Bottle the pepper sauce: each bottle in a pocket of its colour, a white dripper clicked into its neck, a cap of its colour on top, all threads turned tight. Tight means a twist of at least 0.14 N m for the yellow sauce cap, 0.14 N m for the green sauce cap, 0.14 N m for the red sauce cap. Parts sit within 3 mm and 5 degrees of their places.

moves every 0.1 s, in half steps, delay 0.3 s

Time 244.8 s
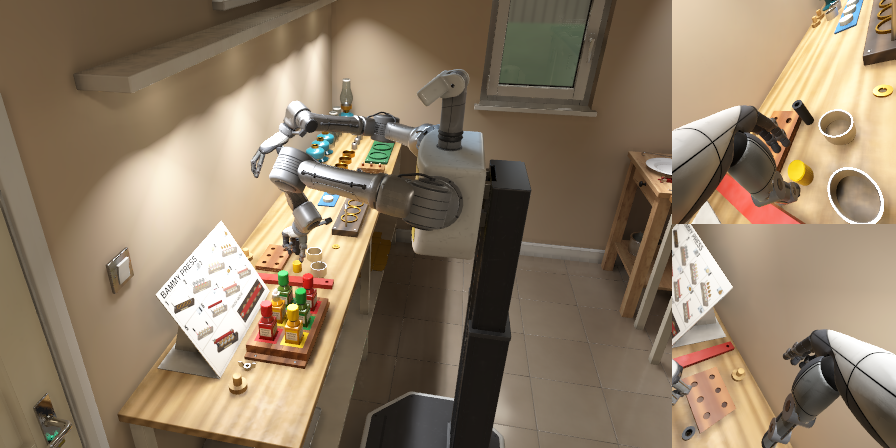C528 R447686699500600500404500472104t509490633i525612635m506613635r489613631e553656732 L469749657500600500558500418053t513484634i526415636m506415635r489457571e477634578

L501540494t501496500i500506500m500505500e496556490
L500536496t501496500i500506500m500505500
L503524498i500506500m500505500
L502506499500500500500t501497500i500506500m500505500
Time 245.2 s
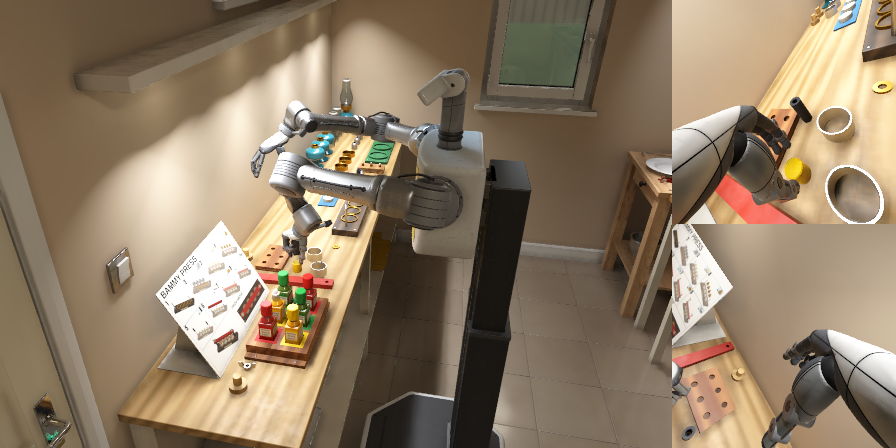C528 R447686699500600500404500472104t509490633i525612635m506613635r489613631e553655732 L469754656500600500558500418044t514480634i526420636m507419635r489457571e476642576

L505502497t501497500i500506500m500505500
Lt501497500i500506500m500505500
Lt501496500i500506500m500505500
Li499506500m500505500
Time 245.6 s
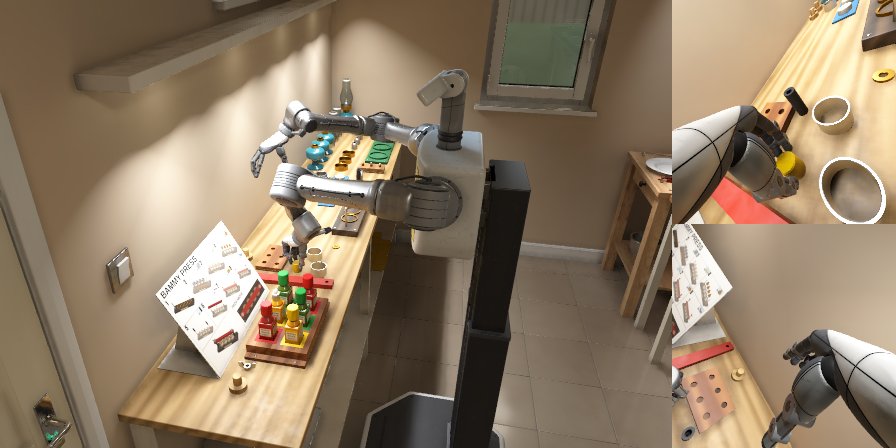C528 R446686699500600500404500472104t509490633i525612635m506613635r489613631e553656732 L469759656500600500558500418034t514476634i526426636m507425635r489457571e477645576

Lt500501500i499500500m500505500
Lt501492498i499505498m500503498
L502496496t502477494i498511496m499508496r500500497
L502486496t503471492i498513496m499510495
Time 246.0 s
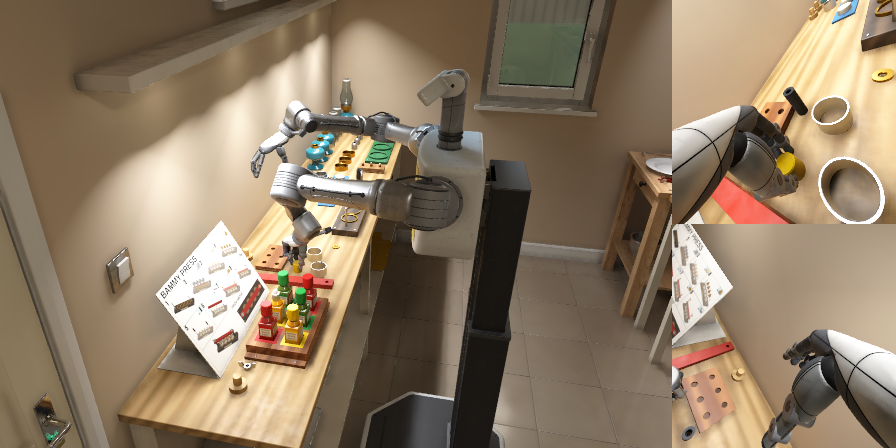C528 R447686699500600500404500472104t509490633i525612635m506613635r489613631e553656732 L469759656500600500558500418027t514475634i526432636m507431636r489457571e477645576

L502468496t502473493i498513496r500500497
L502440492t502474492i498515495m500512495r500500497
L501414483500498500500t502474492r500500497
L499398465500494500500t502472491i497516495m500513495r500500497
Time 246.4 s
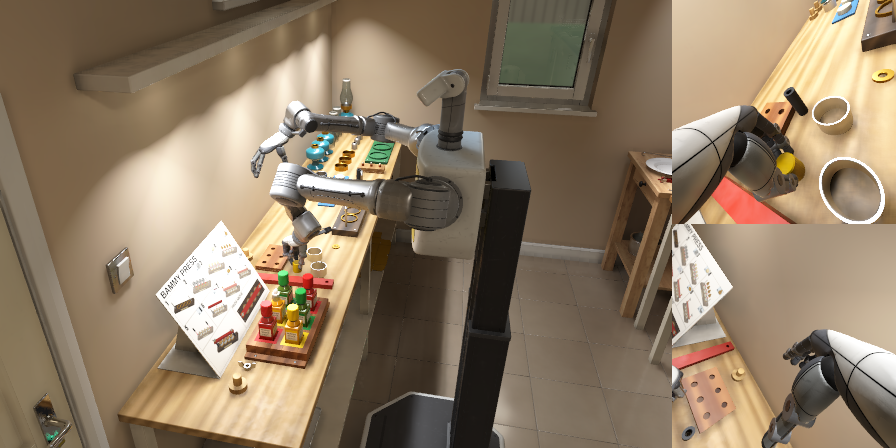C528 R447686699500600500404500472104t509490633i525612635m506613635r489613631e553656732 L469757656500600500558500418024t515472634i526432636m506432635r489457568e476642576

L497392446500488500500t503469489i497517494m499514494r500499497
L494396430499474498500t503465487i496519493m499516493r500499497
L494408419499460498500t503464486r500499497
L494422414499446498500t503465486e498432452
